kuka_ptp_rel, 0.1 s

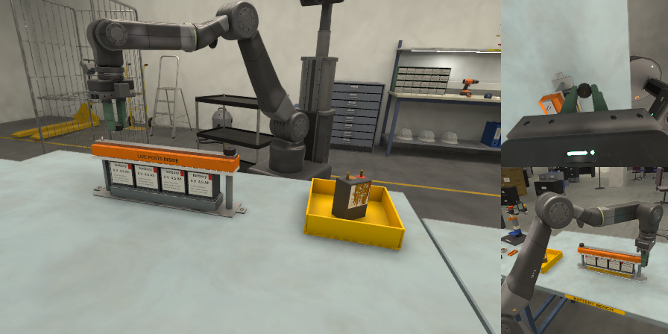R joints 13 44 48 0 87 -117, 654 -201 157, 0 0 -100, -97 -24 0, 26. Torso joints 375. Base. Camera 1039 566 321, -75 -58 -33, -62 78 3

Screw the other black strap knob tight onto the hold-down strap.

PTP_REL {A1 -1.21, A2 1.48, A3 -3.32, A4 -0.07, A5 1.91, A6 -8.97}
GRIP(0.3)
